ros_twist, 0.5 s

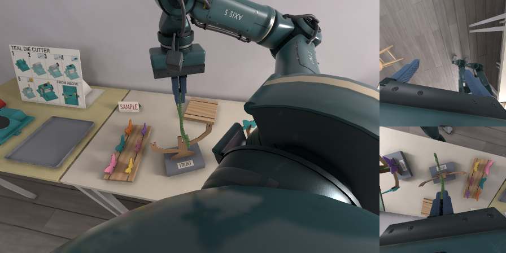R 307 -297 320, 0 0 -100, 59 81 0, 4. L 368 475 393, 0 0 -100, 0 -100 0, 110. Base. Head -51 47. Camera 80 -61 557, 43 -53 -73, -77 -63 0

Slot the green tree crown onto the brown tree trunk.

right_twist: {linear: {x: 0.000, y: 0.001, z: -0.024}, angular: {x: 0.00, y: 0.00, z: 0.00}}
right_gripper: {position: 0.000}
left_twist: {linear: {x: 0.000, y: 0.000, z: 0.000}, angular: {x: 0.00, y: 0.00, z: 0.00}}
left_gripper: {position: 0.110}
cmd_vel: {linear: {x: 0.000, y: 0.000}, angular: {z: 0.000}}
head: {pan: 0.00, tilt: 0.00}
